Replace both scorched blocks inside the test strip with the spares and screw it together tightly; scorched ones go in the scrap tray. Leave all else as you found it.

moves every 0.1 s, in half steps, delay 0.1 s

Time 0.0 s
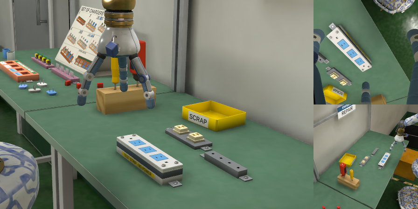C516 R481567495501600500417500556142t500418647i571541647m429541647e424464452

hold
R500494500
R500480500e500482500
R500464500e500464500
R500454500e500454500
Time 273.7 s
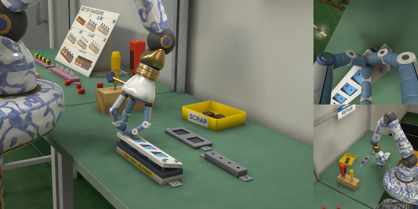C516 R481602535463590477571543556005t500493631i509506633m489508634e466473545

Rt500511491i482489483m520486482
Rt500513489i478487478m524484476
Rt500509492i480488481m522486479
Rt500505496i484491487m517489485
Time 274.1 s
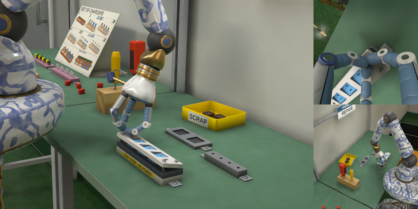C516 R481602535463590477571543556002t500496629i509505633m489507634e466474545

Rt500501499i489495492m512492491
Rt500497501i494497496m507495495
Rt500496502i496499498m504497497
hold
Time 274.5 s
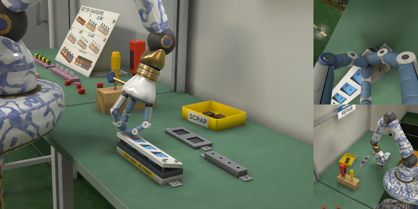C516 R481602535463590477571543556003t500495630i509505633m489507634e466474545

Rt500501500i493496495m508494494
Rt500508494i486491488m517489486
Rt500513489i479487479m524485477
Rt500512490
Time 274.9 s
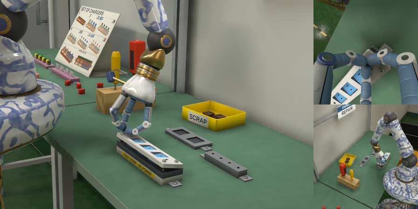C516 R481602535463590477571543556004t500494630i508505632m487508634e466473545

Rt500508493i484490485m521488482
Rt500504496i488493491m517491488
Rt500500499i493496496m511494493
R493500500498500503500t500496501i499500499m506497497
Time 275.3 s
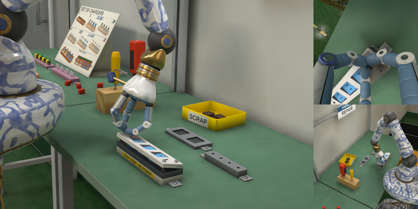C516 R481602535463590477571543556003t500495630i508504631m487506634e466473545

R496504502
R502508504
R502508504501500503500t500502499i494499497m509498496
R502506504t500510493i483494488m517493488
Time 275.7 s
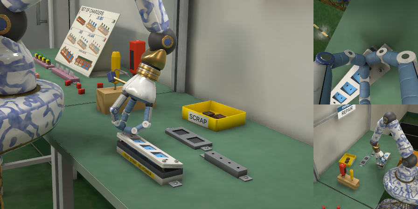C516 R481602536462589476570545555005t500491631i510503632m489504632e467474546

Rt500517486i475489477m525489477
R501504503t500517486i474489475m526488475
hold
hold
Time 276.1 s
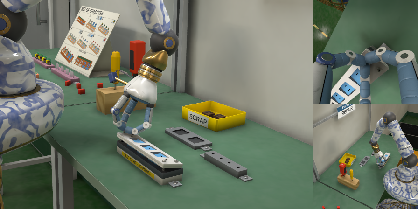C516 R481602536461589477570545555003t500493631i510501632m490504632e467475546

R502502501
hold
R503500502
hold
Rt500517485i473491473m525486474
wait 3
R503500502
R503498502
hold
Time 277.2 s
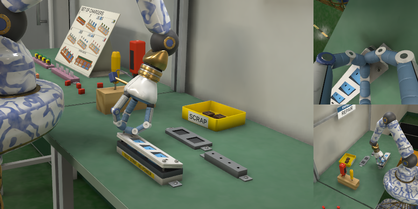C516 R482602536461589477570545555003t500493631i510501632m490504632e467475546

hold
R503498502
R502496501
R502496501
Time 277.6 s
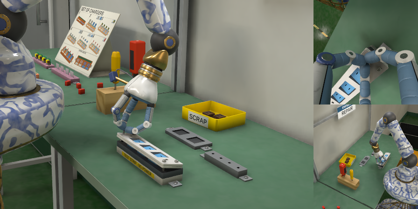C516 R482602536461589477570545555003t500493631i510501632m490504632e467475546

R502496501i473492473m524485474
Rt500514488i476494478m521487479
Rt500511491i478495482m518488483
hold
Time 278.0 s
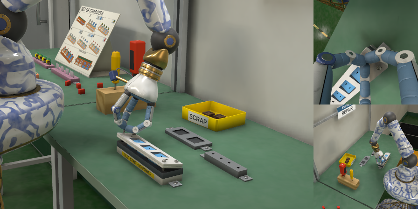C516 R482601536461589477570545556003t500493631i510501632m490504632e467474546

hold
R502498501
hold
R502498501t500513489i477495480m519487481
R502498501t500512490i477496481m518487482
R502498501i478496482m518488483
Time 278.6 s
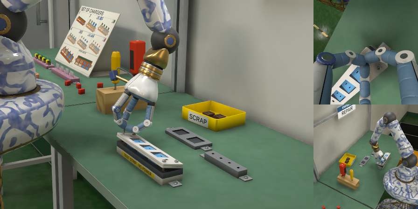C516 R482601536461589477570545555003t500493631i510501632m490504632e467474546

R502498501t500513489i476494479m520487480
Rt500515487i474493476m522486477
Rt500517485i473492473m524485474
hold
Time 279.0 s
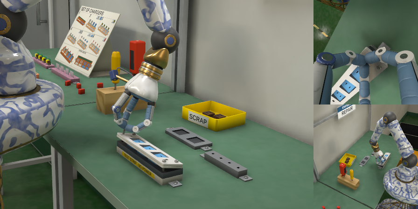C516 R482601536461589477570545555003t500493632i510501632m490503632e467474546

hold
R502496501
R503496502
R503496502
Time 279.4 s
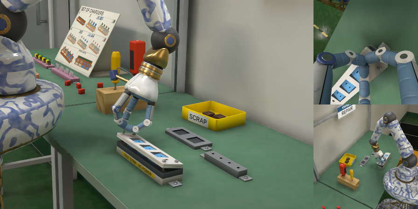C516 R482601536461589477570545555003t500493632i509501632m489503632e466474546

Rt500515487i475493476m523487477
Rt500517485i473492473m525486474
hold
hold
